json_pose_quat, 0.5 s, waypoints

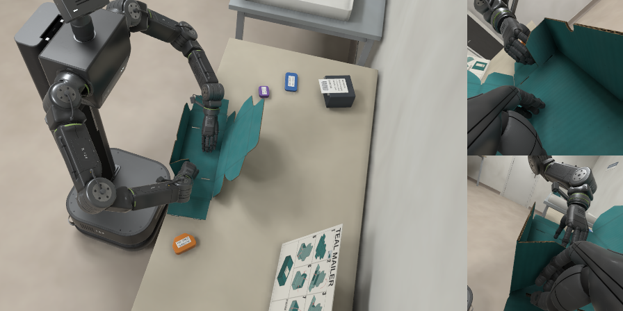R 408 -107 827, -27 24 -93, 9 97 22, 8, tips 13 29 105, 17 49 105, 3 50 106, -10 51 102, -24 52 92. L 432 75 813, 1 -2 -100, -25 97 -3, 81, tips 13 9 103, 18 -89 104, 4 -89 105, -10 -90 102, -24 -88 86. Base. Camera 794 -928 2373, -13 52 -84, 95 32 6
{"right": {"position": [0.408, -0.107, 0.827], "rotation": [0.142, -0.028, -0.982, -0.118], "gripper": 0.008, "thumb": [0.013, 0.029, 0.105], "index": [0.017, 0.049, 0.105], "middle": [0.003, 0.050, 0.106], "ring": [-0.010, 0.051, 0.102], "little": [-0.024, 0.052, 0.092]}, "left": {"position": [0.432, 0.075, 0.813], "rotation": [0.004, -0.124, 0.992, -0.013], "gripper": 0.081, "thumb": [0.013, 0.009, 0.103], "index": [0.018, -0.089, 0.104], "middle": [0.004, -0.089, 0.105], "ring": [-0.010, -0.090, 0.102], "little": [-0.024, -0.088, 0.086]}, "base": [0.000, 0.000, 0.000]}

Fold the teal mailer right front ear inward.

{"right": {"position": [0.411, -0.112, 0.826], "rotation": [0.126, -0.042, -0.983, -0.126], "gripper": 0.009, "thumb": [0.013, 0.028, 0.105], "index": [0.018, 0.051, 0.106], "middle": [0.004, 0.050, 0.105]}, "left": {"position": [0.432, 0.078, 0.806], "rotation": [0.000, -0.126, 0.992, -0.001], "gripper": 0.070, "thumb": [0.014, 0.006, 0.104], "index": [0.018, -0.089, 0.105], "middle": [0.002, -0.084, 0.107], "little": [-0.023, -0.088, 0.086]}}
